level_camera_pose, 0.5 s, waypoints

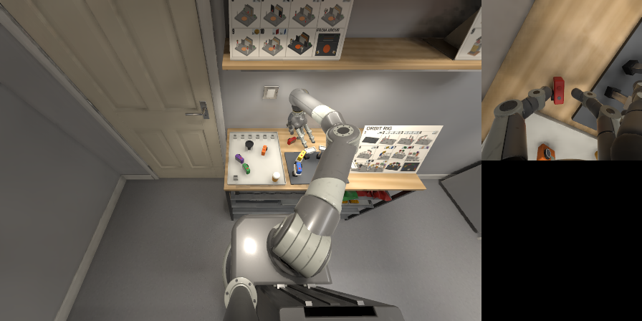R 366 811 740, 19 98 -7, 50 -16 -85, 36, tips 0 -31 176, 30 125 157, 0 29 178, -30 124 157. Base. Camera 889, 0 84 55, 100 0 0
R592703435519598493550484415036t500500500i500500500m500500500r500500500 B500500500

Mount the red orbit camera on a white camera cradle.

R591712435519598493550484415036t500499500r500500501
